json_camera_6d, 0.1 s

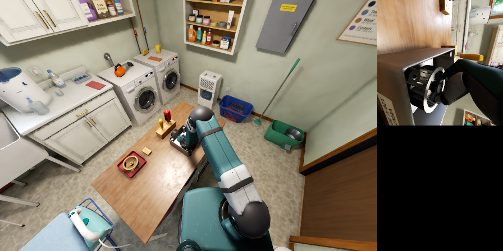R -29 110 1046, 31 -1 95, -92 -23 30, 20, tips 15 22 124, 15 72 126, 6 43 74. Base. Camera 955, 0 -63 -78
{"arm": {"position": [-0.029, 0.110, 1.046], "rotation": [-0.220, 0.972, 0.078, -0.923, -0.233, 0.305], "gripper": 0.020, "thumb": [0.015, 0.022, 0.124], "index": [0.015, 0.072, 0.126], "middle": [0.006, 0.043, 0.074]}, "base": [0.000, 0.000, 0.000]}

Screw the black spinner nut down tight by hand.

{"arm": {"position": [-0.029, 0.110, 1.046], "rotation": [-0.232, 0.970, 0.069, -0.921, -0.242, 0.306], "gripper": 0.015, "thumb": [0.015, 0.027, 0.124], "index": [0.015, 0.066, 0.126], "middle": [0.006, 0.043, 0.074]}, "base": [0.000, 0.000, 0.000]}
